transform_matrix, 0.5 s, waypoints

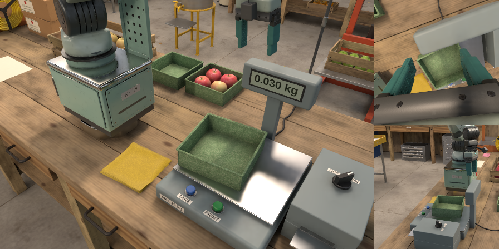R -181 431 276, -6 10 -99, 14 99 9, 78. Camera 477 713 572, -62 -48 -62, -61 79 -1
matrix: -0.988 0.141 -0.061 -0.181 0.135 0.985 0.103 0.431 0.075 0.094 -0.993 0.276; gripper: 0.078

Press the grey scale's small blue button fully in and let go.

matrix: -0.899 0.408 -0.161 -0.066 0.355 0.892 0.278 0.405 0.257 0.192 -0.947 0.272; gripper: 0.052
